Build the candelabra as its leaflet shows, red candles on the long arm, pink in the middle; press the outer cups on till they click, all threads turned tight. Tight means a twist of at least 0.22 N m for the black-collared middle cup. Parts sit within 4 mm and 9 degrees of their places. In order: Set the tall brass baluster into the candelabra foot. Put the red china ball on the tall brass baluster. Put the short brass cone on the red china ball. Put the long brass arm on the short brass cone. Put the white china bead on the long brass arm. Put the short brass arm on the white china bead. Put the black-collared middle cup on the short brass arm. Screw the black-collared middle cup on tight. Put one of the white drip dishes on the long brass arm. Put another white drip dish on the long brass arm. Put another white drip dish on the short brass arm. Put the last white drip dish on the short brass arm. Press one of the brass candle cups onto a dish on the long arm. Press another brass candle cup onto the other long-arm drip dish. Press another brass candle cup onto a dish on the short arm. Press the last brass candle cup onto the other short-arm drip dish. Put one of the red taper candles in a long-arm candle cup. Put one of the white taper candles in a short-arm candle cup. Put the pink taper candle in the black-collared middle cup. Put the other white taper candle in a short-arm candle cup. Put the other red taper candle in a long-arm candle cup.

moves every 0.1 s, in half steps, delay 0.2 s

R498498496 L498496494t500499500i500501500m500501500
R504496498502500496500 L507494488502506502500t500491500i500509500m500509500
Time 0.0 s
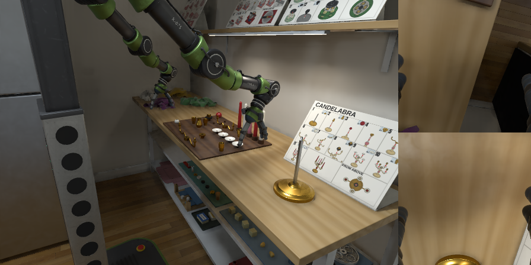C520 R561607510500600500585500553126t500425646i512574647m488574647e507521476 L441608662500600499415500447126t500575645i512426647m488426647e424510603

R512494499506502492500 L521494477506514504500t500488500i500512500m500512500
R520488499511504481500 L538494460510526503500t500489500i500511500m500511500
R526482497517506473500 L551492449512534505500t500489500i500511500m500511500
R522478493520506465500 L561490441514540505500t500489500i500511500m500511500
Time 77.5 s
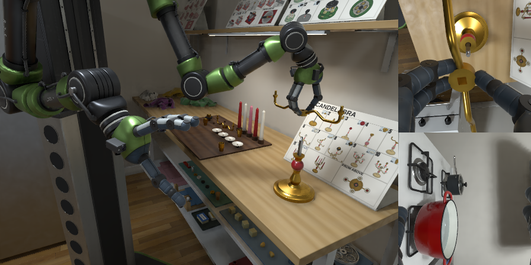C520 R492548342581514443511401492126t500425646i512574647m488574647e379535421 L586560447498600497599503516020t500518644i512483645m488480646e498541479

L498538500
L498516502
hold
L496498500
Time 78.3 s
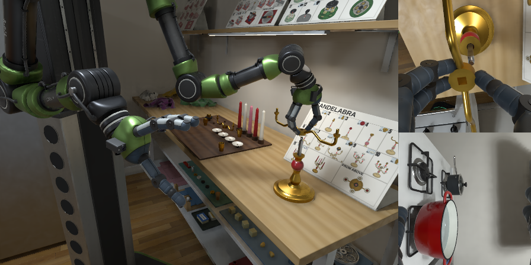C520 R492548342581514443511401492126t500425646i512574647m488574647e379535421 L586572446498600497599502512020t500518644i512483645m488480646e495542480

L496496502
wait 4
L502500504
L504502508
L507504510
L507504510
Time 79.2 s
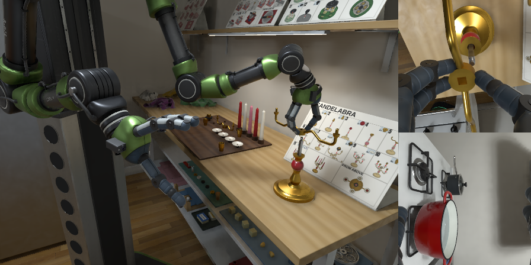C520 R492548342581514443511401492126t500425646i512574647m488574647e379535421 L586572446498600497599503512020t500518644i512483645m488480646e495542480

L506506508500498500500
L504508508
L502508506
L502510504
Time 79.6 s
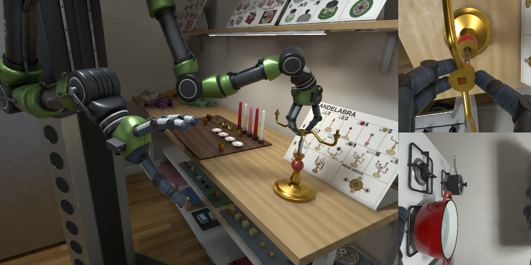C520 R492548342581514443511401492126t500425646i512574647m488574647e379535421 L588573448498600497599503513020t500518644i512483645m488480646e496542481

L500510502
L498512502
L498512502
L498512500
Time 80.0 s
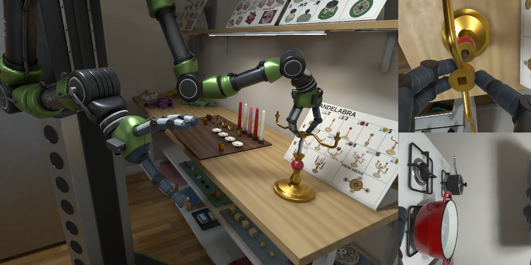C520 R492548342581514443511401492126t500425646i512574647m488574647e379535421 L588575448498600497599503513020t500518644i512483645m488480646e495542481

L498510500
L496510500
L496512500
L496512500
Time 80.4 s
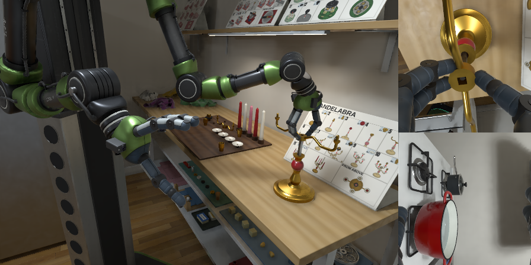C520 R492548342581514443511401492126t500425646i512574647m488574647e379535421 L589578448498600497599503513020t500518644i512483645m488480646e495542481

L498512500
L498510502
L498506502
Lt500480492m500523489
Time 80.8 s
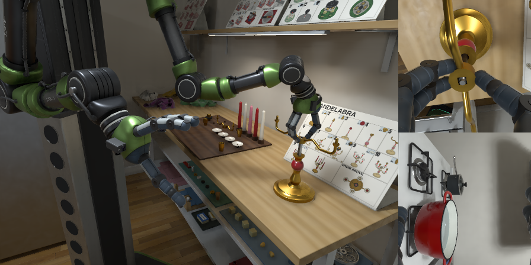C520 R492548342581514443511401492126t500425646i512574647m488574647e379535421 L588580448498600497599503513020t500518644i512483645m488480646e494542481

hold
hold
L498514500502500498500
L498530500
